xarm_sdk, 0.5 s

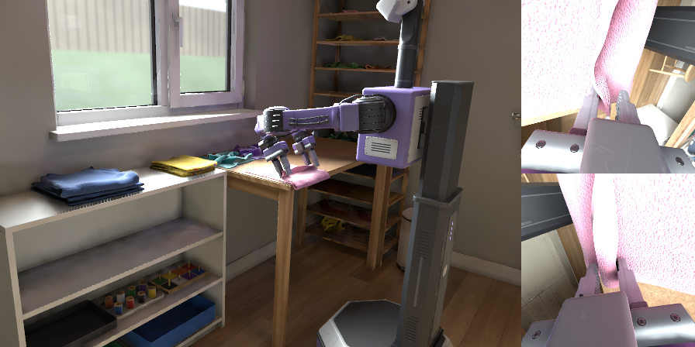R 450 -127 809, -53 3 -85, 85 -4 -53, 28. L 460 81 811, -53 3 -85, -85 4 53, 27. Base. Camera -434 1481 1243, 57 -78 -25, -80 -59 3
right.set_servo_cartesian([449.6, -126.5, 809.0, -148.2, -0.1, 87.3])
right.set_gripper_position(257)
left.set_servo_cartesian([460.0, 80.9, 810.8, 148.0, 0.0, -93.0])
left.set_gripper_position(247)
base.move(0.0, 0.0, 0.0)

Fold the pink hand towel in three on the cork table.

right.set_servo_cartesian([460.8, -126.9, 814.2, -148.5, -0.2, 87.4])
right.set_gripper_position(256)
left.set_servo_cartesian([470.9, 80.2, 816.2, 148.6, 0.0, -93.0])
left.set_gripper_position(254)
